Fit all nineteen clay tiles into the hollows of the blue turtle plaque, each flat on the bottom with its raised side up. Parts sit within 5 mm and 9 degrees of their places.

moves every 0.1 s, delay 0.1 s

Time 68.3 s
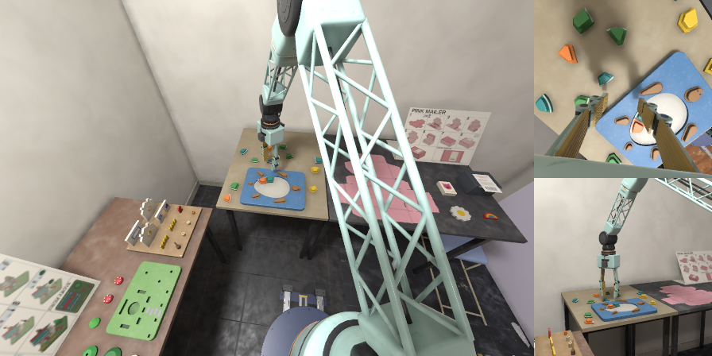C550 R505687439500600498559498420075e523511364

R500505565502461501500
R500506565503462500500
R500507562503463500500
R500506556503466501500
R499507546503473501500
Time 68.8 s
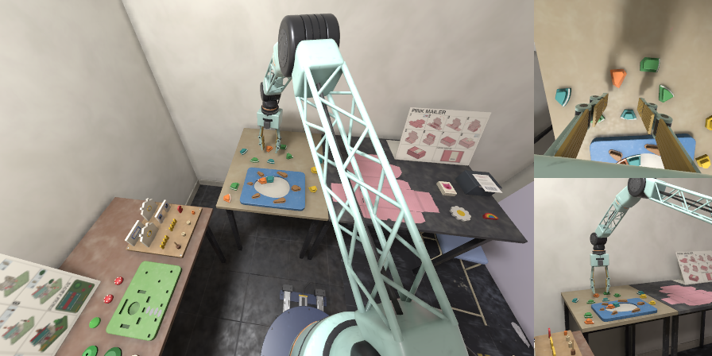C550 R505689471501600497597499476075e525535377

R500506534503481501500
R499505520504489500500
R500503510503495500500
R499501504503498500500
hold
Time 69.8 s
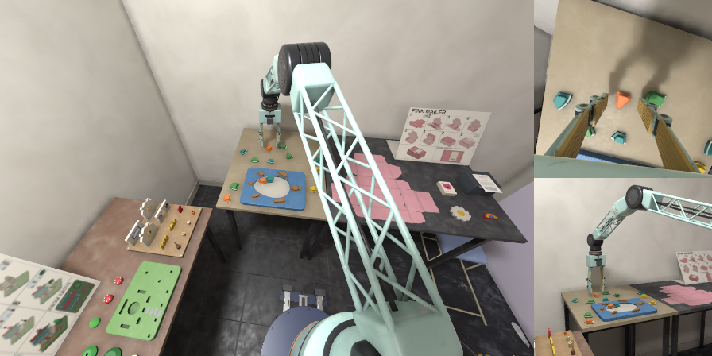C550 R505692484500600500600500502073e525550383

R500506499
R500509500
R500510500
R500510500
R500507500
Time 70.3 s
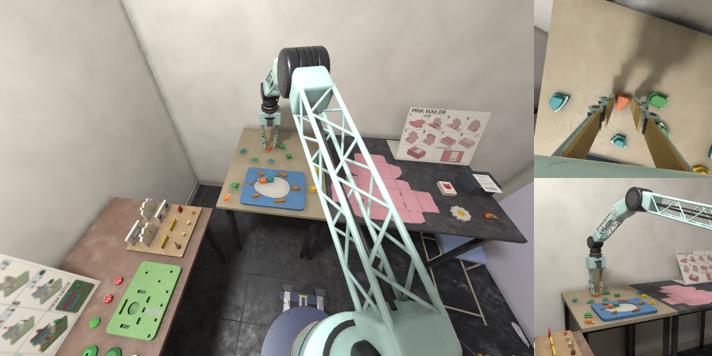C550 R505696484500600500600500502042e525552383

R500504500
R500502500500500500483
hold
hold
hold
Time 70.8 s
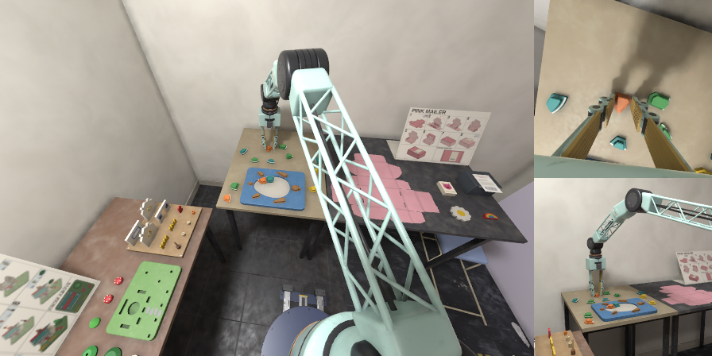C550 R505697484500600500600500502035e525553384

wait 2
R500499500
R500495500
R500489500
R500485497
R500484492
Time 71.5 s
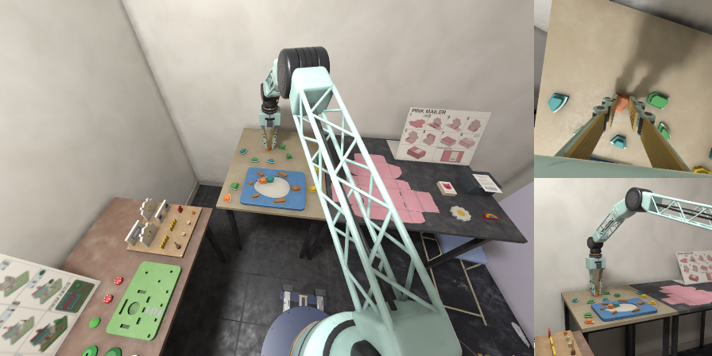C550 R505696484500600500600500502028e525552383

R501485479500498500500
R501487466499497500500
R501490452499496500500
R501492444499495500500
R502494439498494500500
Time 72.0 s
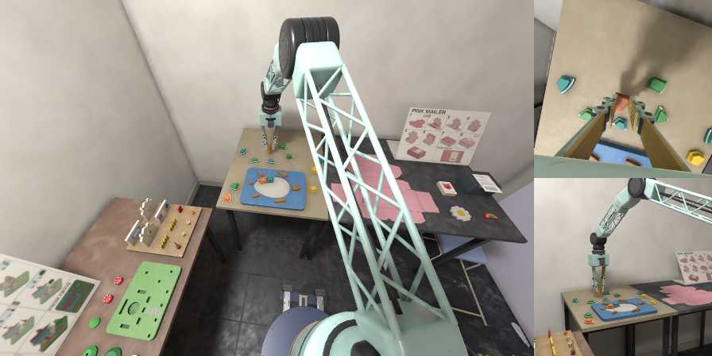C550 R505689471500600502600500506028e525534376

R502495438497494500500
R502497438496494499500
R502496438497494499500
R502499438497495499500
R502501439497495500500
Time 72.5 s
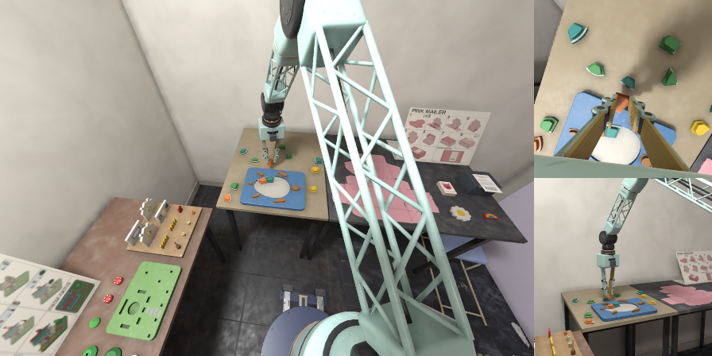C550 R507686439500600503599500516028e524511363

R501504442497494500500
R501506447497495500500
R501506457497496499500
R502505469497497499500
R501503482
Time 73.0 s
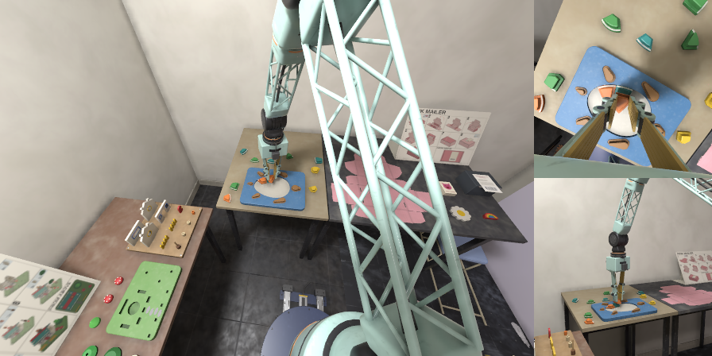C550 R507688411500600503597500525028e522499355

R500503492
R499502498
hold
R500500500
hold
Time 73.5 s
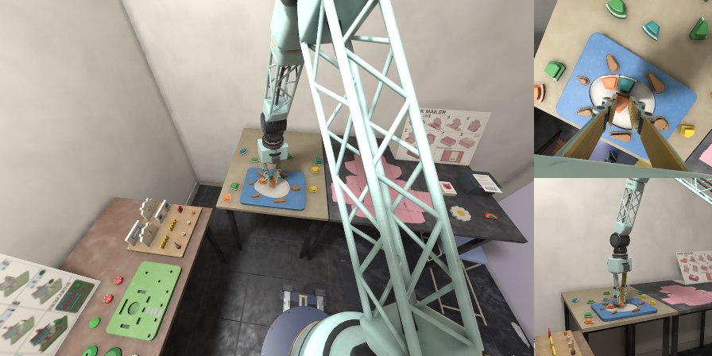C550 R508689405500600500596500526028e522499354

hold
R500502500
R500505501500501500500
R500506501
R500505500
R500504500
R500504500
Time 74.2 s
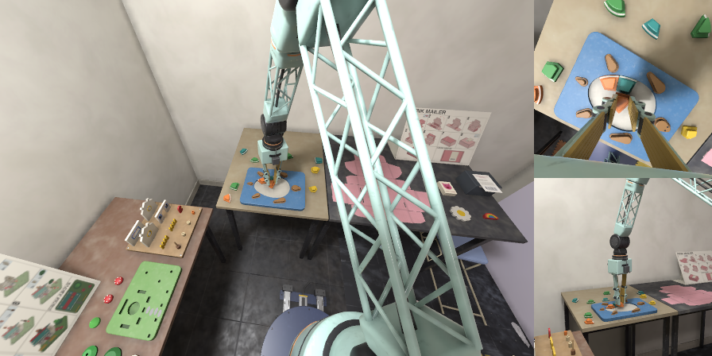C550 R508691406500600500597500525028e522501355

R500504500
R500504500
R500505500
R500505500
R500503500
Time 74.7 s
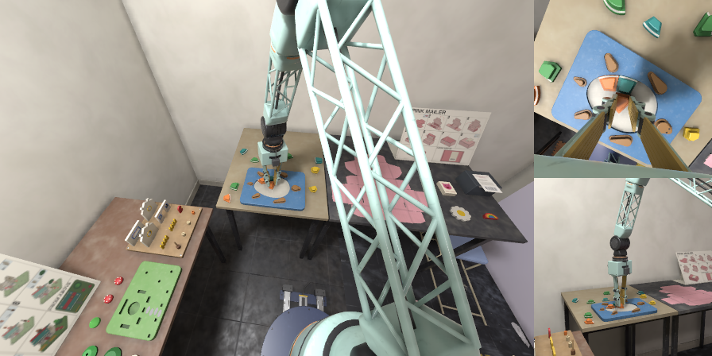C550 R508693406500600500597500525028e521502356

R500502500500500500510
R500501500500500500508
hold
hold
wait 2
R500496500
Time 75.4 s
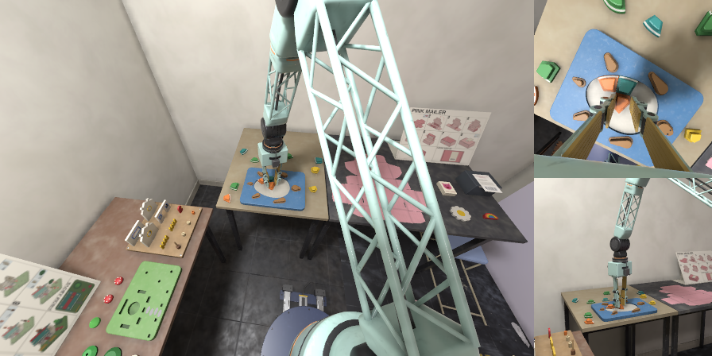C550 R508694406500600500597500525036e521503357

R500491500
R500486500
R501485500500500500512
R503487501500498500500
R508490504500496500500
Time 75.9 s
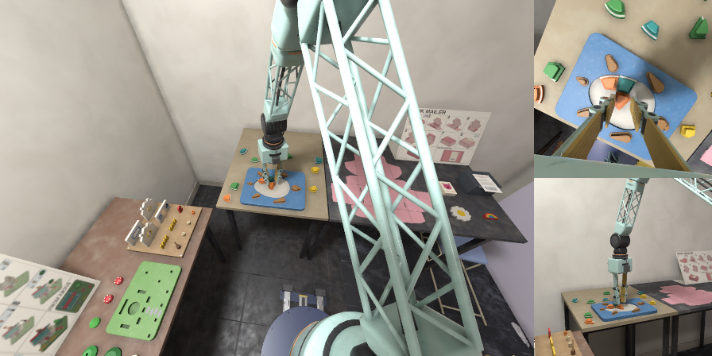C550 R508689406500600500597500526044e522499354

R520495509499490500500
R533498516499483500500
R546501522500477500500
R554503525500472500500
R558503527500470500500
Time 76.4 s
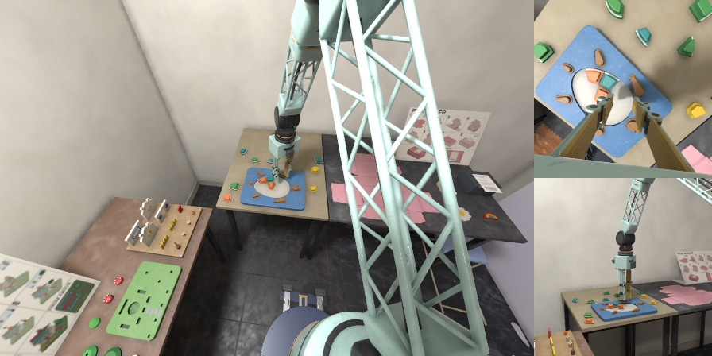C550 R521687412500600500588500547048e532499356

R559504528501470500500
R559504529501470499500
R559505528501470499500
R556506527501471499500
R552505524502474499500
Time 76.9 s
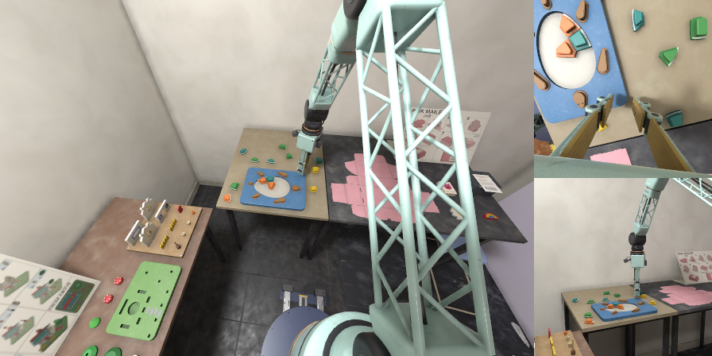C550 R554689428498600498546502589048e553505363

R541505519502479498500
R530505514502484498500
R517503509501491498500
R508502504501496498500
R502501502
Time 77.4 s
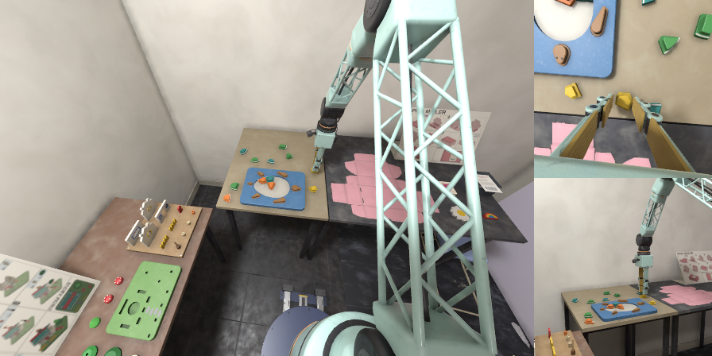C550 R570691436499600499518501598048e566511367

hold
hold
hold
R499504500
R500509500
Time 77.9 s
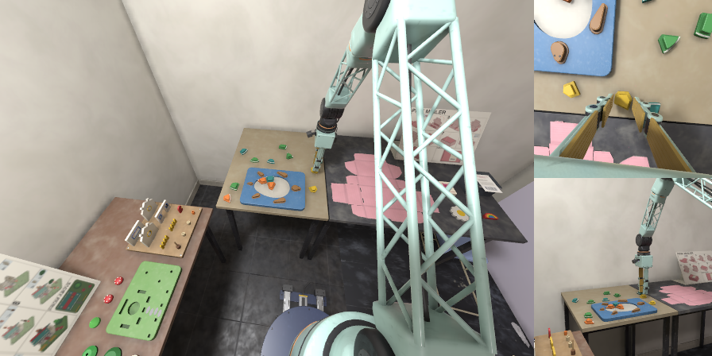C550 R571692436500600500517500598048e566511367

R500512500
R500511500
R500508500
R500505500500499500483
R500502500
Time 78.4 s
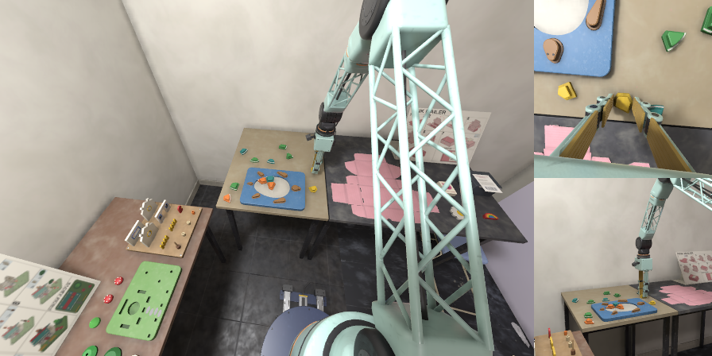C550 R571697436500600500517500598048e566515369

hold
hold
hold
R500495500
R500489500500501500500
R499485499500503500500
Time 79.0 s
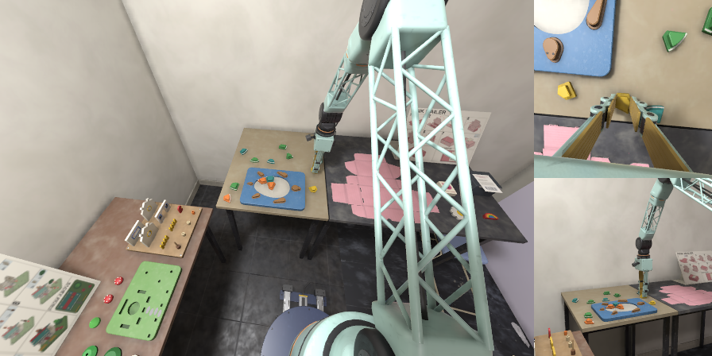C550 R571696436500600500517500599034e566515369

R496484498500506500500
R490485494500515500500
R484488490500524500500
R480492487500532500500
R478493486499537500500
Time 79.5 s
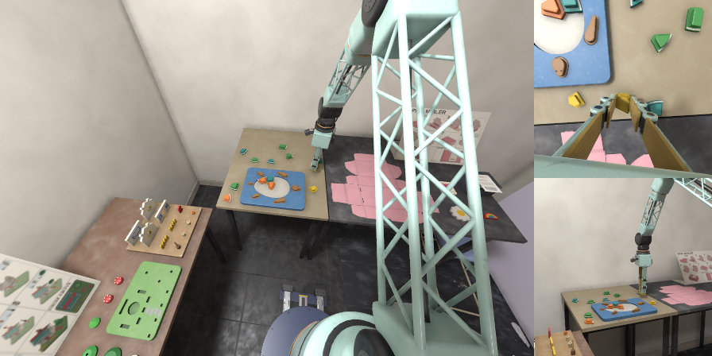C550 R567689434500600501537499593034e563508365

R476495484499538501500
R476497484499538501500
R477497484499538501500
R476497485499538501500
R476497485499538500500
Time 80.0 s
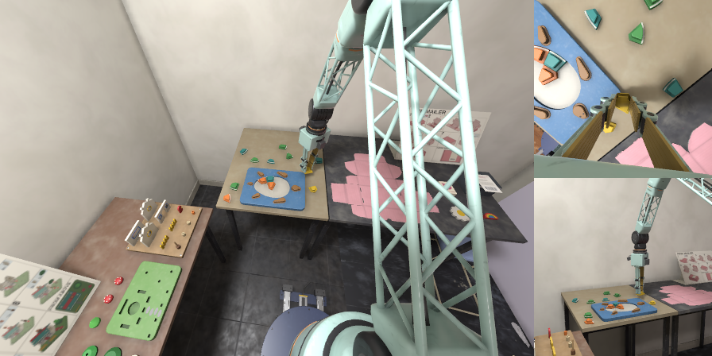C550 R555687426500600501587499549034e555502361

R476497485499538500500
R477497485499537501500
R477497485500537501500
R477498485500538501500
R477498485499538500500
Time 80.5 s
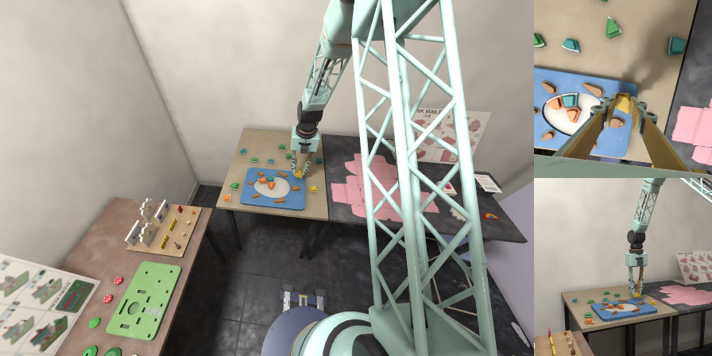C550 R543685418500600500598500483034e547498358

R477501485499537501500
R476502485499538501500
R476503485500538501500
R476503484500538501500
R477504485500538501500
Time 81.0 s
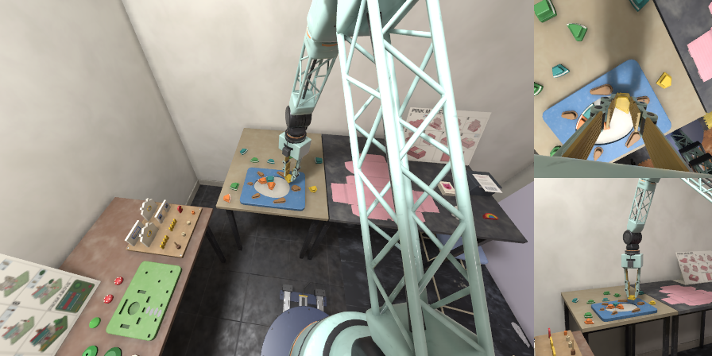C550 R532685411501600500570500428034e538496355

R477505485499537501500
R478505486499535501500
R482505488499529500500
R487504491500521500500
R493503495500512501500
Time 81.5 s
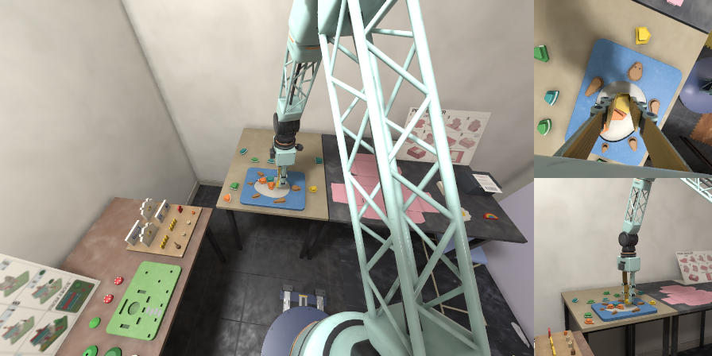C550 R519688402501600500507500400034e529496354

R497501498500506501500
hold
hold
hold
R500501500
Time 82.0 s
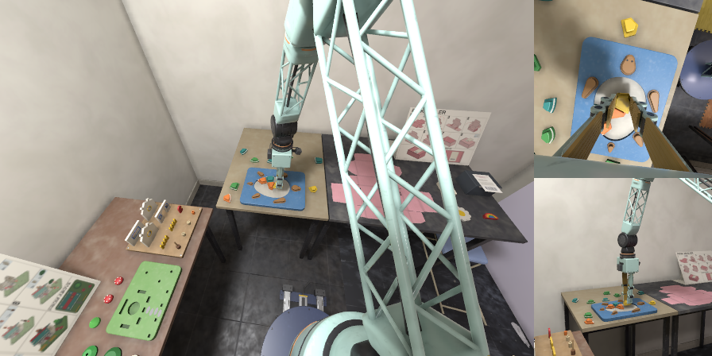C550 R517689401500600500495500400034e528496354

R500503500
R500505501
R500505501500501500500
R500505500
R500505500
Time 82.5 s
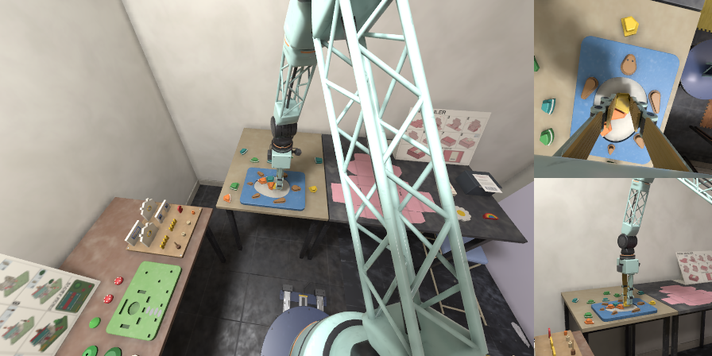C550 R517691401500600500494500400034e528498355

R500505500
R500504500
R500504499
R500504500
R500504500
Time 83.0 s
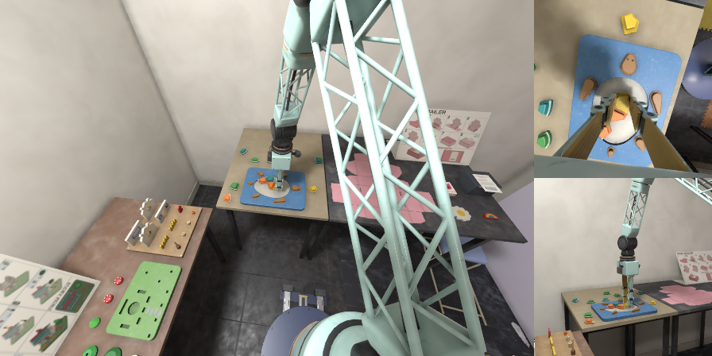C550 R517693401500600500494500400034e528500356

R500503500
R500502500500500500510
R500501500500500500508
hold
hold
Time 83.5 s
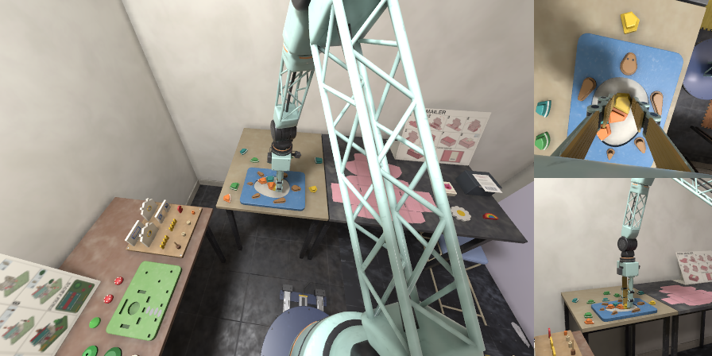C550 R517694401500600500494500400045e527501357

hold
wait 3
R500495500
R500491500
R500486500
R500486500500500500507
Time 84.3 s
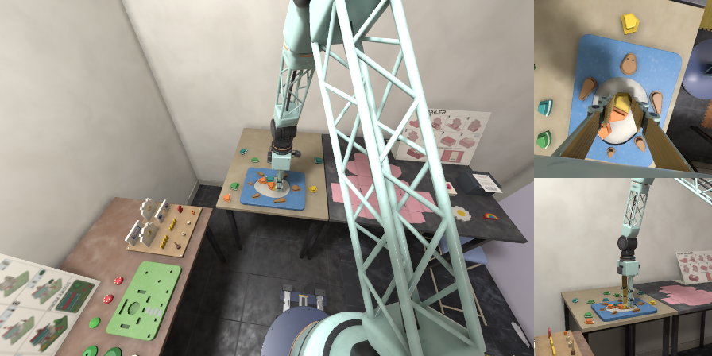C550 R517692401500600500494500400043e528499356

R498487502
R495490507
R488495518
R481499528
R472501539
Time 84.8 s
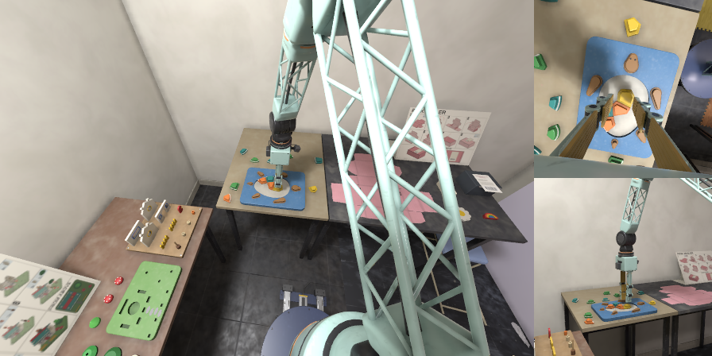C550 R515687404500600500494500400050e527496353

R466501545500501500500
R464501549
R464501550
R463501551502501501500
R463503551
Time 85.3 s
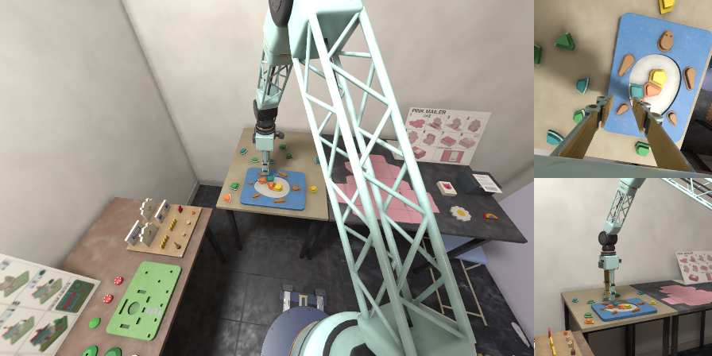C550 R498687427501600498493498400050e518508360

R464504551502501501500
R464504550
R463505551503501501500
R464506551
R465507548503501501500
